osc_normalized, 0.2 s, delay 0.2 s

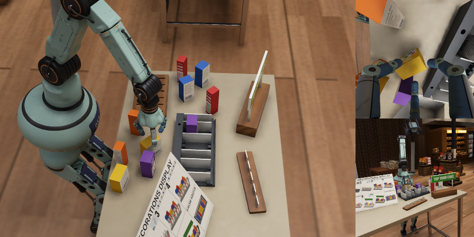R 336 -176 101, 0 0 -100, 97 -24 0, 62, tips 0 -39 147, 34 19 147, -34 20 147. Base. Camera 537 -1206 1389, -7 65 -75, 100 7 -2

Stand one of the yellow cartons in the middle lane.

[0.002, -0.002, -0.039, 0.000, 0.000, 0.000, 0.12, 0.000, 0.000, 0.000, 0.000, 0.000, 0.000, 0.000, 0.000, 0.000, 0.000, 0.000, 0.000]
